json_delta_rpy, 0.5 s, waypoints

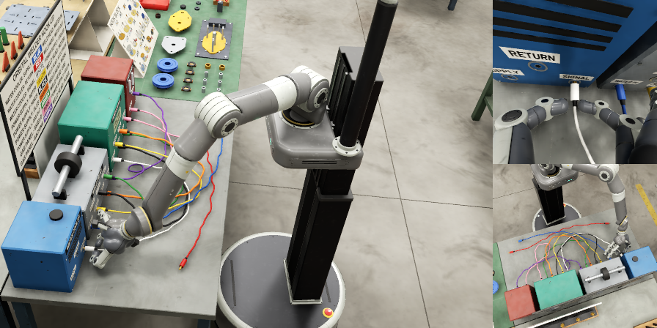R 723 264 35, 62 -20 -76, -15 -98 14, 15, tips 0 -23 157, 30 126 155, 0 15 160, -30 120 160. Base. Camera 464 1417 1490, -13 -73 -67, -99 8 9

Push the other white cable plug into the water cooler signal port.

{"arm": {"position": {"x": -5.4, "y": 1.2, "z": -0.9}, "rotation": {"roll": -0.3, "pitch": -0.8, "yaw": 0.1}, "thumb": {"thumb_x": 0.0, "thumb_y": 2.0, "thumb_z": 0.9}, "index": {"index_x": 0.0, "index_y": -0.5, "index_z": 1.0}, "middle": {"middle_x": 0.0, "middle_y": 2.9, "middle_z": 0.0}, "ring": {"ring_x": 0.0, "ring_y": 3.3, "ring_z": -1.7}}}
